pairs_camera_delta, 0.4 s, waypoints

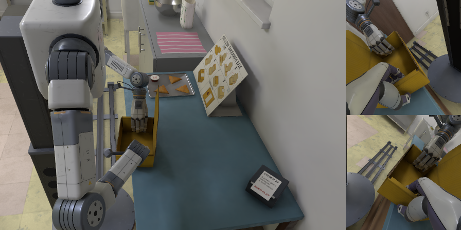R -161 205 1167, -8 74 67, -6 -67 74, 4, tips 16 38 123, 23 57 125, 5 57 124, -13 57 121, -27 56 109. L -176 52 1324, -8 74 66, -5 -67 74, 24, tips 15 -30 123, 21 -69 126, 4 -70 126, -12 -70 122, -28 -90 109. Base. Camera 1761, 8 -74 -67

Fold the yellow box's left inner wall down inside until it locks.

R: position x=+0 y=+0 z=+0 rotation rx=-0.1 ry=+0.0 rz=+0.0 grip=-4 thumb thumb_x=+0 thumb_y=+25 thumb_z=-11 index index_x=-2 index_y=-14 index_z=-6 middle middle_x=+0 middle_y=-8 middle_z=-5 ring ring_x=+0 ring_y=-1 ring_z=+0 little little_x=+0 little_y=-1 little_z=+0 | L: position x=+0 y=-4 z=+4 rotation rx=+0.1 ry=+0.0 rz=+0.0 grip=-16 thumb thumb_x=+1 thumb_y=-11 thumb_z=-3 index index_x=-1 index_y=+11 index_z=-3 middle middle_x=+0 middle_y=+7 middle_z=-2 ring ring_x=+0 ring_y=+2 ring_z=+0 little little_x=+0 little_y=+1 little_z=+0 | base forward=+0 left=+0 turn_left=+0.0
